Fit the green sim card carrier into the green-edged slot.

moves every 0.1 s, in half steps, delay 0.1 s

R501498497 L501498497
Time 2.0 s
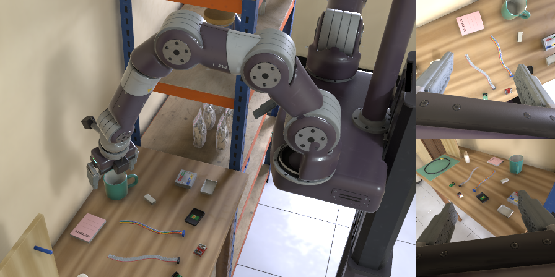C540 R550747557417537457454499589094e610669617 L448738493484594530579494561094e494626468

R501502497 L501502497
R501510497e500512500 L501510497e500512500
R501520497e500522500 L501522497e500522500
R501532497e500532500 L502532499e500534500
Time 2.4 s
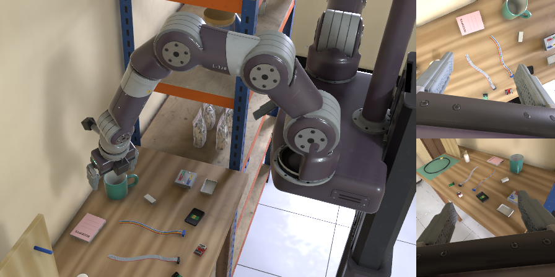C540 R550749557417537457454499589094e610670617 L448740493484594530579494561094e494627468

R501542497e500542500 L502542499e500542500
R501550497e500552500 L501550497e498550501
R502552499e502554499 L501552497e497552499
R502550499e502550499 L501550497e500550500
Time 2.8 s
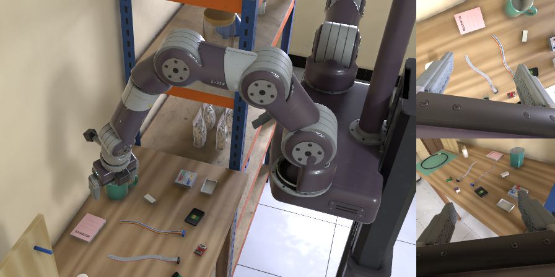C540 R550759557417537457454499589094e610678617 L448750493484594530579494561094e493636468

R502548499e500548500 L501548497e500548500
R501546497e500546500 L501544497e500546500
R501540497e500542500 L501540497e502542499
R501540497e500542500 L501540497e502542499
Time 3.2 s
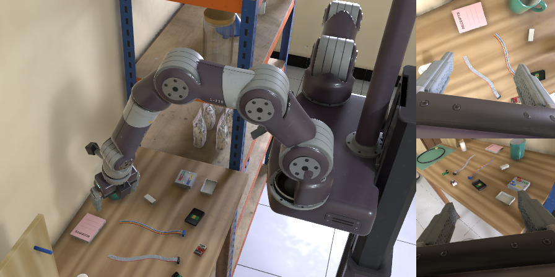C540 R550769557417537457454499589094e610689617 L448760493484594530579494561094e493646468

R501542497e500544500 L501542497e500544500
R501544497e500546500 L502542499e500544500
R502544499e500544500 L502544499e500544500
R502542499e500542500 L501542497e500544500
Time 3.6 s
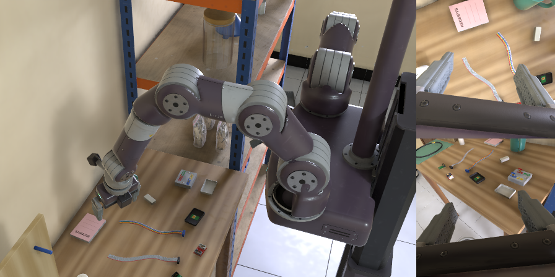C540 R550778557417537457454499589094e610698617 L448769494484594530579494561094e493655468

R502540499e500542500 L501540497e502542499
R501540497e500542500 L501540497e502542499
R501544497e500546500 L502544499e500544500
R501544497e500546500 L501544497e500544500
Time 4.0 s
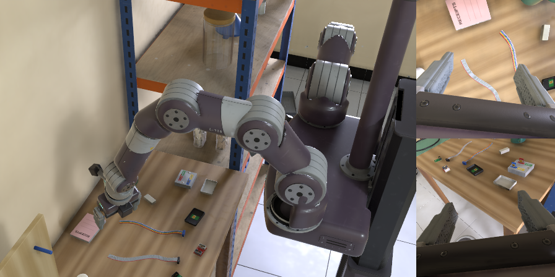C540 R550787557417537457454499589094e610707617 L448778493484594530579494561094e493664468

R501544497e500544500 L501544497e500544500
R502538499e500538500 L501538497e502540499
R502528499e501530502 L502530499e504532498
R501516497e501520502 L502516499e504520498
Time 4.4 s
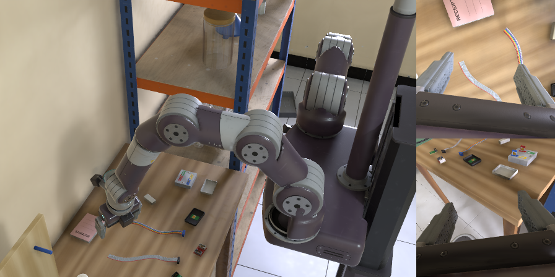C540 R550796557417537457454499589094e610716617 L448787493484594530579494561094e493673468

R501508497
hold
Re499500498 L501500497e500502500
Le502504499
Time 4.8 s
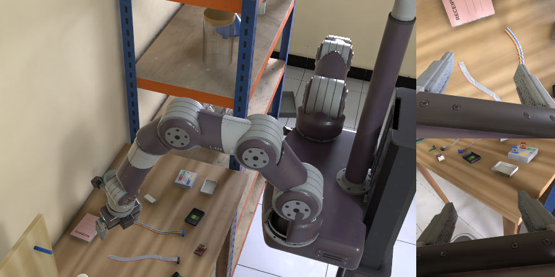C540 R550797557417537457454499589094e610719617 L448788493484594530579494561094e494676468

hold
L508498503501498502472
L538490519502490504500
L569482532502482506500
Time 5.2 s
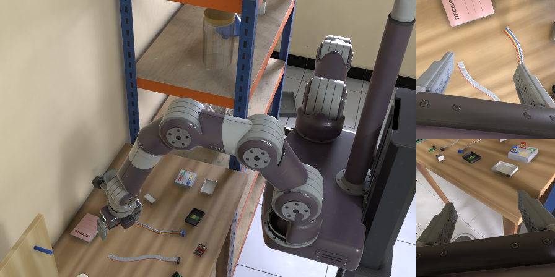C540 R550797557417537457454499589094e610719617 L449788494483594530578494562077e495676468

L588480540500478506500
L590484541500478506500
L588490541502478506500
L588496540502478506500
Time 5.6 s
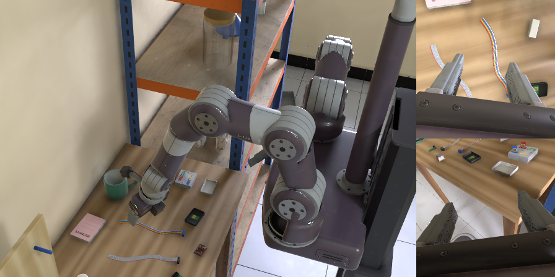C540 R550797557417537457454499589094e610719617 L466784503474592528568497573066e510671473

L587502538502478504500
L584506537502478504500
L574512532502482504500
L561516527502484504500
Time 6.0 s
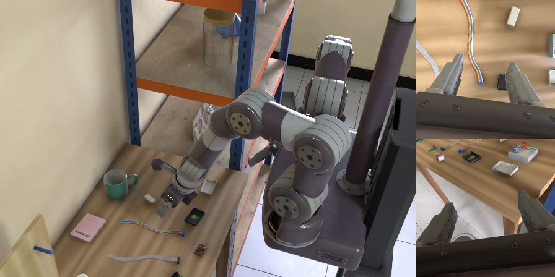C540 R551797557417537457454499589094e610719617 L484785511466591524555499583066e530673475

R499498498 L556520525502486504500
L557530528502484506500
L560540531504482505500
L543530519503486503500
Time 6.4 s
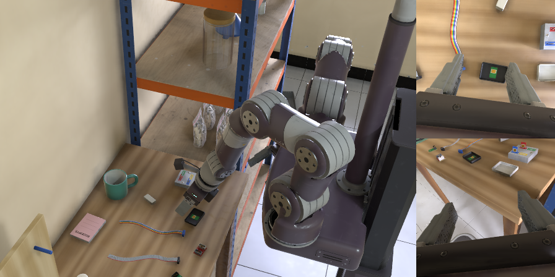C540 R550797557417537457454499589094e610718617 L496790517460589520545501589066e538677479

hold
hold
hold
L499500498
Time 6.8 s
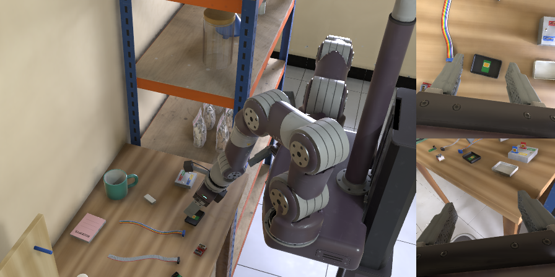C540 R551797557417537457454499589094e610719617 L500793519458589519541500591066e540679483

L498504501500500500460
L495518509500500500460
L489534515500500500460
L488546513501500502489
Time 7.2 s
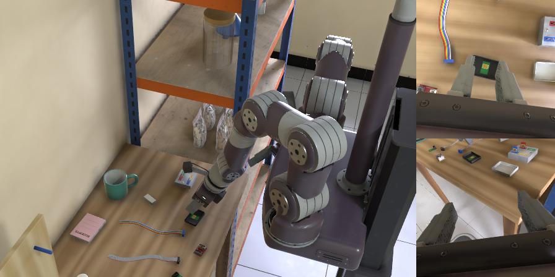C540 R551797557417537457454499589094e610719617 L499795521458589519541500591024e539680484

L490546508
L496528502
L499510498502498499500
L501500497
